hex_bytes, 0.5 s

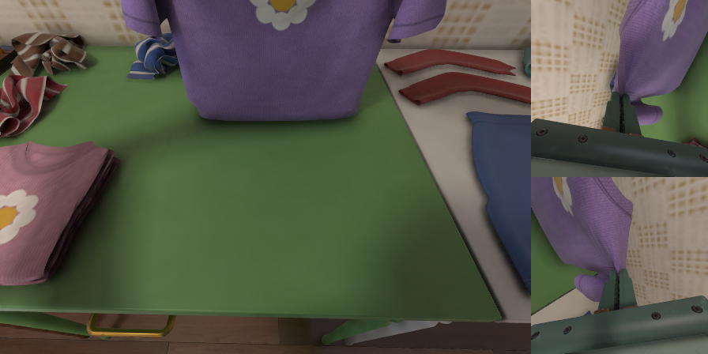R 159 39 363, 0 64 77, 0 -77 64, 4. L -113 38 364, 1 64 77, 0 77 -64, 3. Base. Head 0 52. Camera 1111, 0 79 61, 100 0 0

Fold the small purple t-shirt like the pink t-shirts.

7FF4C975F8F87E17FEF947F3B3B75E70F80281BFB2800800800800800
